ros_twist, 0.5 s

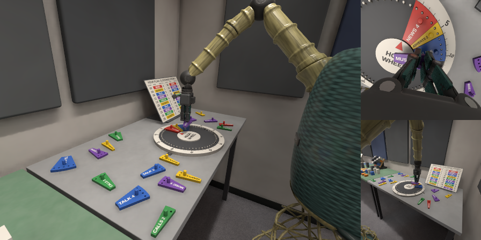R 707 -286 81, 0 1 -100, 8 -100 -1, 11. Camera 353 644 417, 36 -87 -33, -92 -40 5

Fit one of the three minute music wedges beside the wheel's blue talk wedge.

twist: {linear: {x: -0.030, y: -0.105, z: -0.044}, angular: {x: 0.01, y: -0.01, z: 0.17}}
gripper: {position: 0.000}
